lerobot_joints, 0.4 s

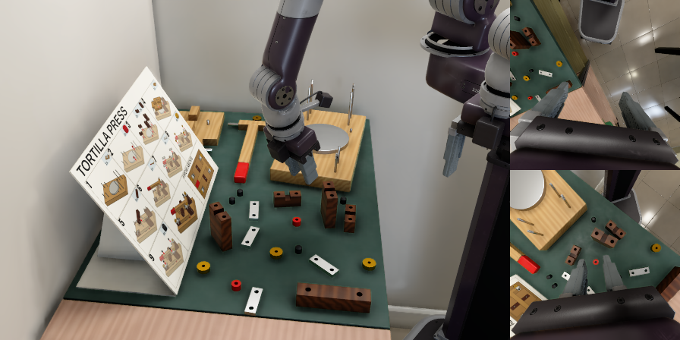R joints 21 49 19 93 -7 41 -9, 358 -321 994, -36 5 -93, 11 99 2, 31. L joints -31 17 21 112 0 30 31, 351 14 1129, 0 0 -100, 0 100 0, 94. Torso joints 891. Base. Camera 1078 224 1602, -60 -57 -56, -68 73 -1
{"right_j1.pos": 20.8, "right_j2.pos": 48.9, "right_j3.pos": 18.7, "right_j4.pos": 92.9, "right_j5.pos": -7.0, "right_j6.pos": 40.7, "right_j7.pos": -8.7, "right_grip.pos": 33, "left_j1.pos": -31.0, "left_j2.pos": 16.9, "left_j3.pos": 20.8, "left_j4.pos": 112.3, "left_j5.pos": 0.0, "left_j6.pos": 29.8, "left_j7.pos": 31.0, "left_grip.pos": 100, "t1.pos": 890.9, "forward.pos": 0.0, "left.pos": 0.0, "turn_left.pos": 0.0}

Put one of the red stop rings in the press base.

{"right_j1.pos": 20.6, "right_j2.pos": 52.1, "right_j3.pos": 18.1, "right_j4.pos": 89.7, "right_j5.pos": -8.1, "right_j6.pos": 42.6, "right_j7.pos": -7.2, "right_grip.pos": 33, "left_j1.pos": -31.0, "left_j2.pos": 17.0, "left_j3.pos": 20.8, "left_j4.pos": 112.2, "left_j5.pos": 0.0, "left_j6.pos": 29.9, "left_j7.pos": 31.0, "left_grip.pos": 100, "t1.pos": 891.0, "forward.pos": 0.0, "left.pos": 0.0, "turn_left.pos": 0.0}
